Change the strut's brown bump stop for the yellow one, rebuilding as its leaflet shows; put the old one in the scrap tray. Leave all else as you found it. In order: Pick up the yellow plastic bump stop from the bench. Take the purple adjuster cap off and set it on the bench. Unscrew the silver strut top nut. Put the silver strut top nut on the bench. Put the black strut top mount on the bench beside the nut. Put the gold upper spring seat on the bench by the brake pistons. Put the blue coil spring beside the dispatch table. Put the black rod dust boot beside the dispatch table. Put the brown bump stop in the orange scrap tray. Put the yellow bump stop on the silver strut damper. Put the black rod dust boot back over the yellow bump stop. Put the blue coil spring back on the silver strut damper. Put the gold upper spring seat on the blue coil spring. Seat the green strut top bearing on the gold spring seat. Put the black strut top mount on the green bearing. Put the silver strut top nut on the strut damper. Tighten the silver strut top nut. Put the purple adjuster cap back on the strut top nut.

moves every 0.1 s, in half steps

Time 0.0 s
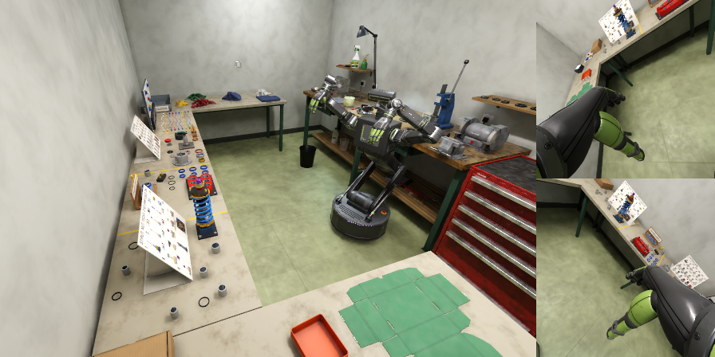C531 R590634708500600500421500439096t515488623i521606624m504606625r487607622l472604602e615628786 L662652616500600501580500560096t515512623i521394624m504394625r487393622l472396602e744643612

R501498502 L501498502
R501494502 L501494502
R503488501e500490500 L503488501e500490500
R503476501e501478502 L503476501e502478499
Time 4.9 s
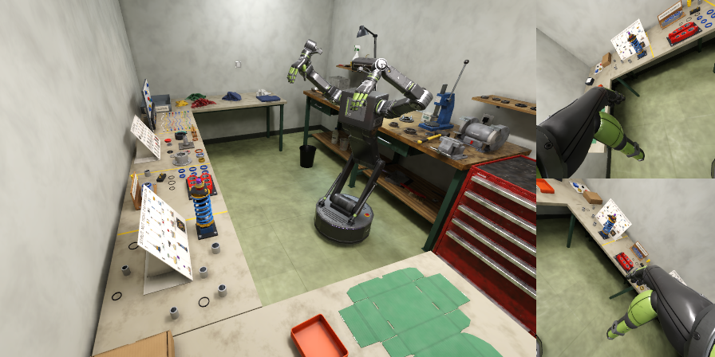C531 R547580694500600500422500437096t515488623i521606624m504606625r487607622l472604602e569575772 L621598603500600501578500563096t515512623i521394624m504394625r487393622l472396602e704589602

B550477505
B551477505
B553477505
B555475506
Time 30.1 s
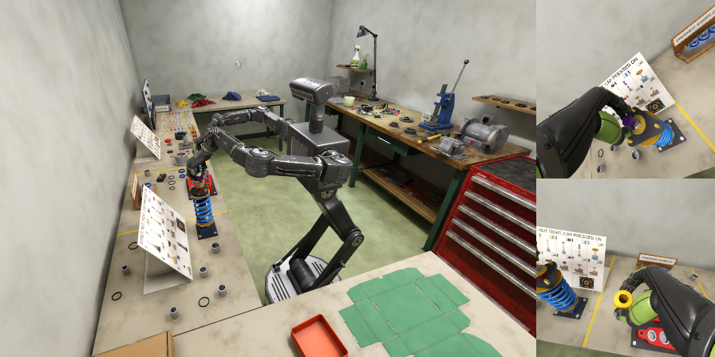C531 R410656569508587451401500484031t515522624i523567625m506568625r490543556l478542551e491620643 L418653507500600500594500533012t514469624i525443626m507440625r490458556l478458551e491607455

L502494499
Li496512495
hold
hold
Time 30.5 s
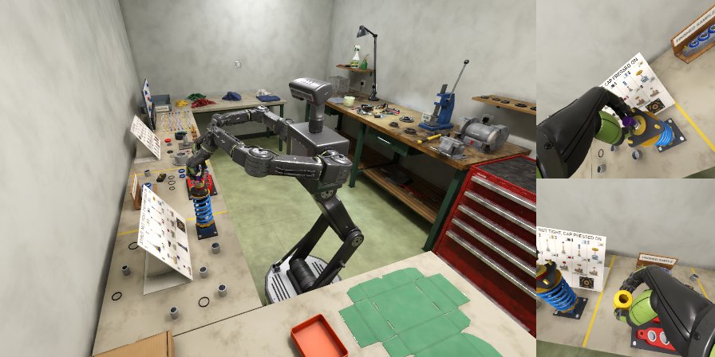C531 R409657569508587451401500484031t515522624i523567625m506568625r490543556l478542551e491620643 L418652507500600500594500533013t515469624i524442626m506440625r490457556l478458551e491607455

hold
L503494497
L504478494t503482495i498511496m500508497
L506462487t503485495i498510496m500507497
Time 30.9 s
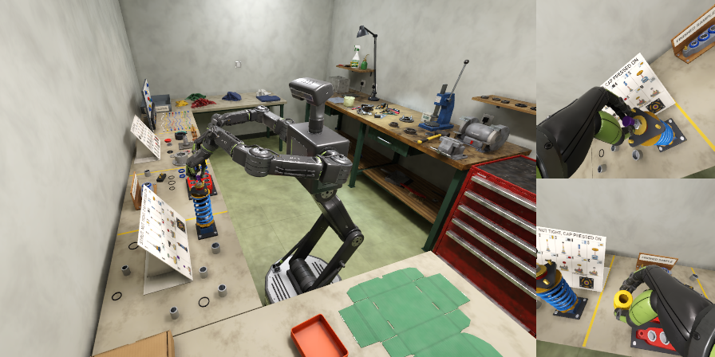C531 R409657569508587451401500484031t515522624i523567625m506568625r490543556l478542551e491620643 L418651507500600500594500533013t515470624i524442626m506440625r490457556l478458551e491606454

L512464465t503486496i498509497m500506498
L518478443t502487496m500505498
L521504434i498508497e518500441
L520532436t501488497
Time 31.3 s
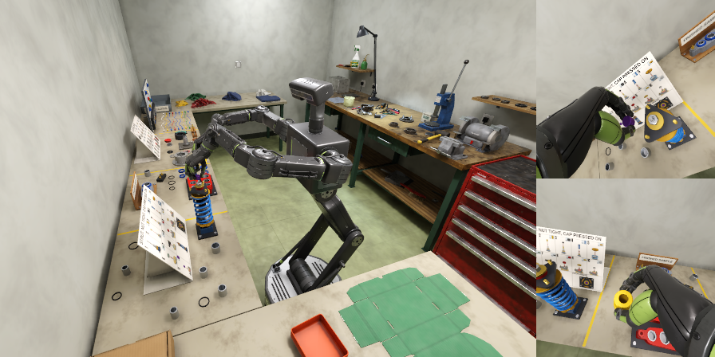C531 R409657569508587451401500484031t515522624i523567625m506568625r490543556l478542551e491621643 L421647496500600500594500533014t515470624i524442626m506440625r490457556l478458551e495604445

L517556444t501489497m500505498
L514574449
L515582451i499507498m500504498
L516584448e515542457
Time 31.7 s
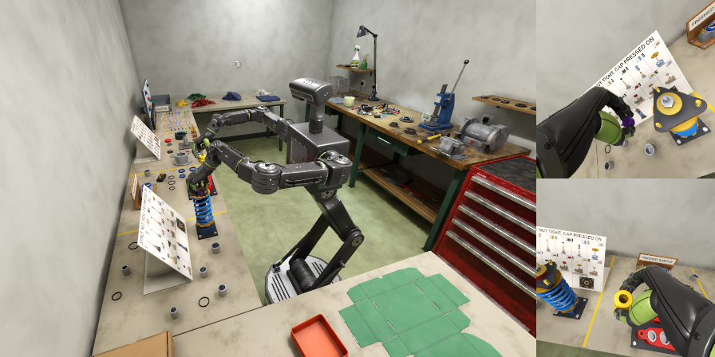C531 R409657569508587451401500484031t515522624i523567625m506568625r490543556l478542551e491621643 L424662485500600500594500533014t515471624i524442626m506440625r490457556l478458551e498613433

L516584448e517540461
L516582448e520542462
L516584448e519546467
L516582448e521542470
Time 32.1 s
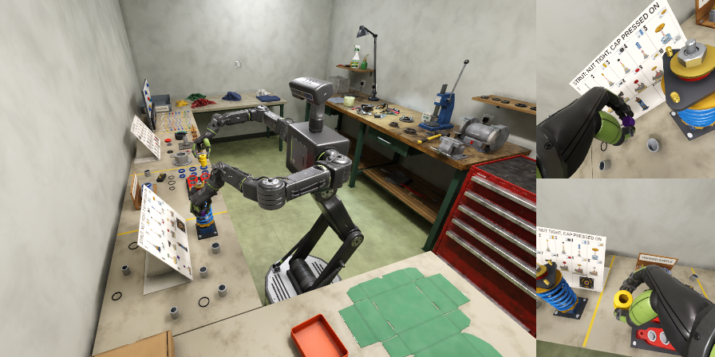C531 R409656569508587451401500484031t515522624i523567625m506568625r490543556l478542551e491620643 L427681473500600500594500533014t515470624i524442626m506440625r490457556l478458551e503622424

L516584448e521542472
L516582447
L516584448
L514582449
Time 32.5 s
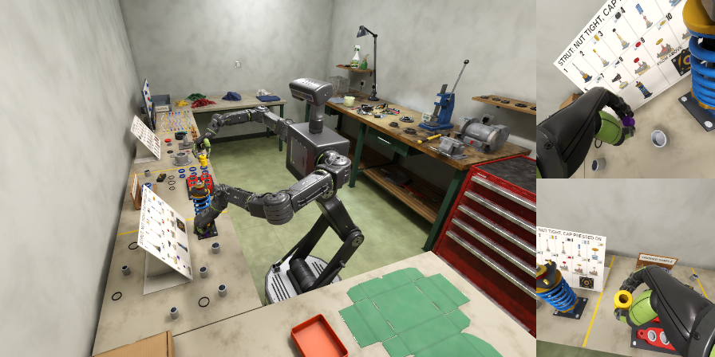C531 R409656569508587451401500484031t515522624i523567625m506568625r490543556l478542551e491621643 L430701462500600500594500533014t515470624i524442626m506440625r490457556l478458551e508632418

L514584454e517540489
L512586461t502489497e515538494
L509580473i498508497
L507576484
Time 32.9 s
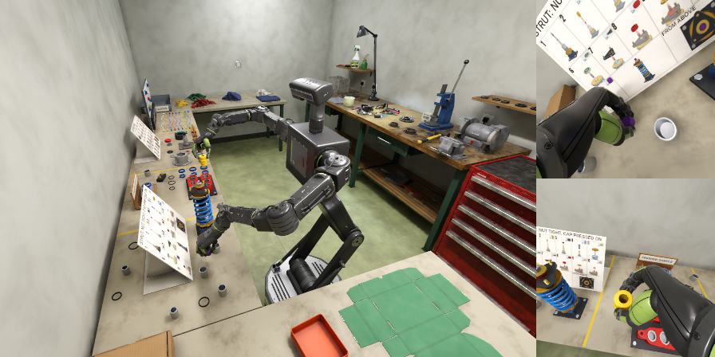C531 R409656569508587451401500484031t515522624i523567625m506568625r490543556l478542551e491621643 L433720454500600500594500533014t515470624i524442626m506440625r490457556l478458551e512641417

L504558494
L501540497
L502518499
hold
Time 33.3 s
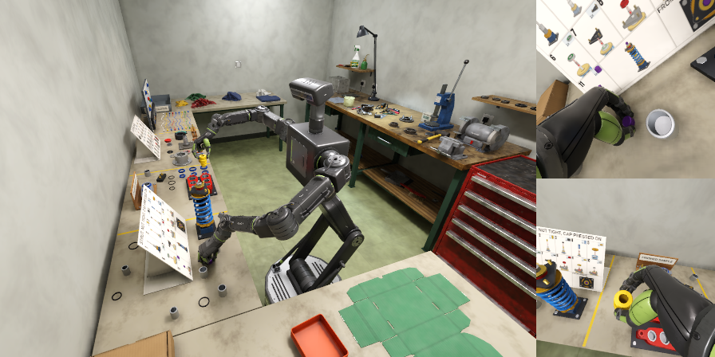C531 R409657569508587451401500484031t515522624i523567625m506568625r490543556l478542551e491621643 L433730453500600500594500533014t515470624i524442626m506440625r490457556l478458551e512647419

hold
L502498499
L502502499
L502506499
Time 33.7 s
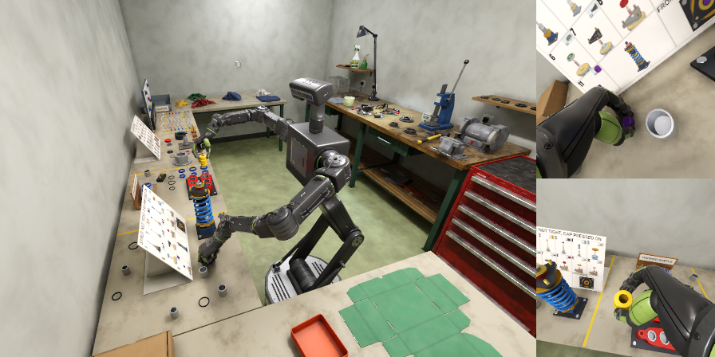C531 R409656569508587451401500484031t515522624i523567625m506568625r490543556l478542551e491621643 L433730453500600500594500533014t515471624i524443626m506440625r490457556l478458551e512647419

L502510499
L504498499t502487497
Lt503487497
L502498499t503487497
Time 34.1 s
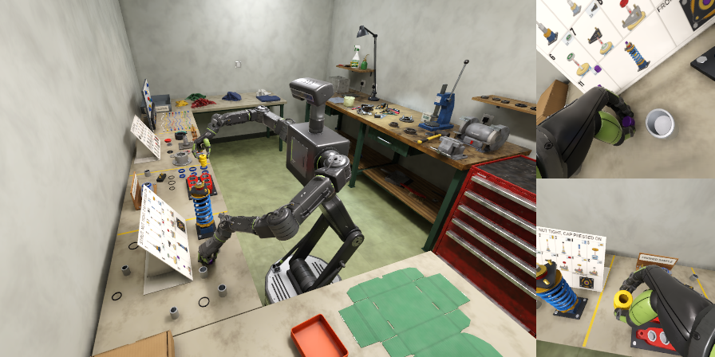C531 R409657569508587451401500484031t515522624i523567625m506568625r490543556l478542551e491621643 L433730453500600500594500533014t515471624i524443626m506440625r490457556l478458551e512648419

hold
hold
hold
Lt501494499i499504499m500502500
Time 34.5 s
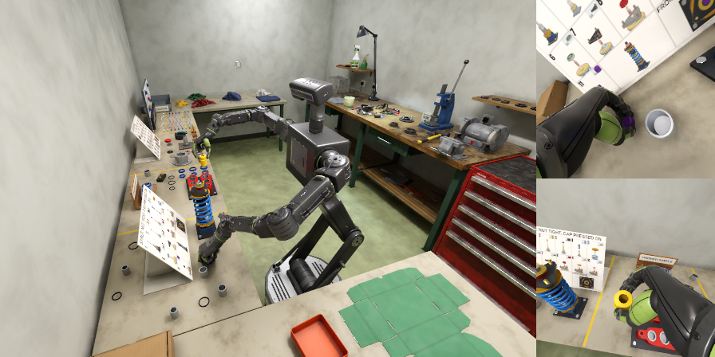C531 R409657569508587451401500484031t515522624i523567625m506568625r490543556l478542551e491621643 L433730453500600500594500533014t516471624i524442626m506440625r490457556l478458551e512648419

Lt499500500i500501500m500501500
Lt500502500i500498500m500498500
Lt500504500i500496500m500496500
Lt500507499i501488499m500491499r500501502l500501501
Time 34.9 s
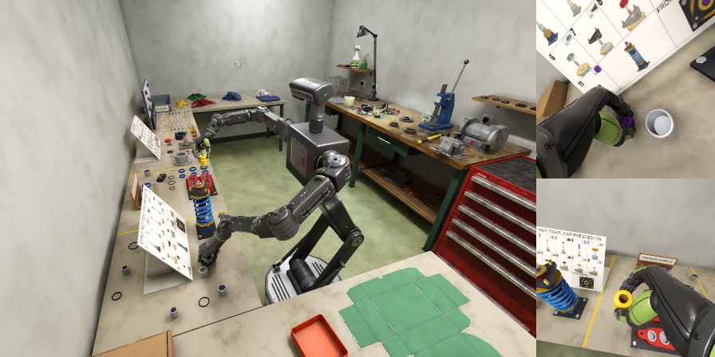C531 R409657569508587451401500484031t515522624i523567625m506568625r490543556l478542551e491621643 L433730453500600500594500533021t515474625i524440626m506437625r490457556l478458551e512648419

Lt500506500i500487499m500492500r500503503l501502505
L502498499t500501500i499490499r500502506l500501503
Lt500498500i499498500r500501504l500502505
Ll500501504
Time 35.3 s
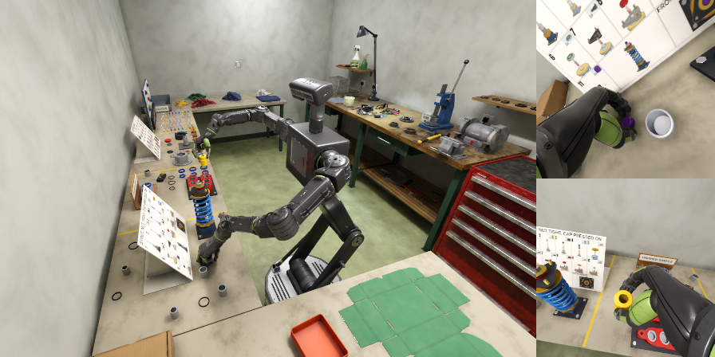C531 R409657569508587451401500484031t515522624i523567625m506568625r490543556l478542551e491621643 L433730453500600500594500533032t515477624i524429625m506431625r490460561l478460556e512648419

Lt500498500r500500502
Li500501500r500500502
Li500501500r500500502l501500501
L502484499r500500502l501500501
L502460499r500500502
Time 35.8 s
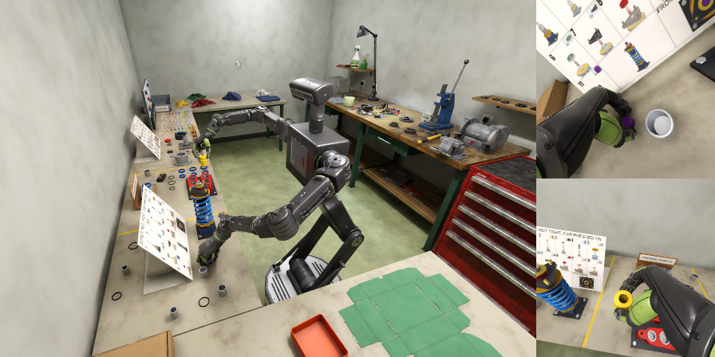C531 R409657569508587451401500484031t515522624i523567625m506568625r490543556l478542551e491621643 L433729453500600500594500533030t515476624i524431625m506431625r490460564l479461559e512647419

L503438501500502500500r500500502
L501420508500508500500e497456486
L498414518500516500500e494448490
Rt500521495i499489497m500491497 L495412530500524500500e491448495
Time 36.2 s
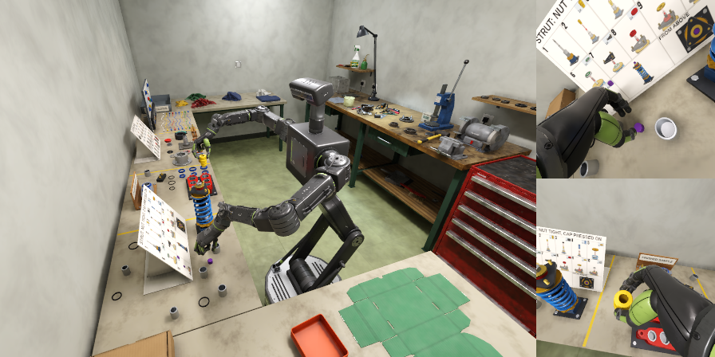C531 R409656569508587451401500484031t515522624i523567625m506568625r490543556l478542551e491620643 L432713456500600500596500527030t515476624i524431625m506431625r490460566l479461559e512638415

L491412538500530500500e494450496
L490412540500534500500e492452501
L491410542500536500500e493452503
L493412542502534499500e490452506
